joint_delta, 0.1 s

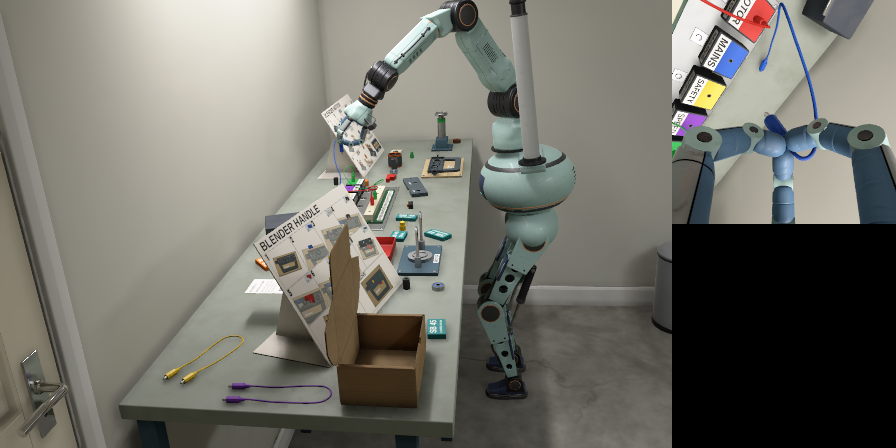R joints -44 25 93 -43 35 63, 522 377 1113, 58 9 -81, 80 15 59, 2, tips 0 -7 130, 10 4 132, -8 4 132. Torso joints 306. Base. Camera 45 2482 1629, 22 -91 -34, -97 -21 -9

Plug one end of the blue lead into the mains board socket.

R464508544430502638498t500502498i491497494m509496494 B500500500
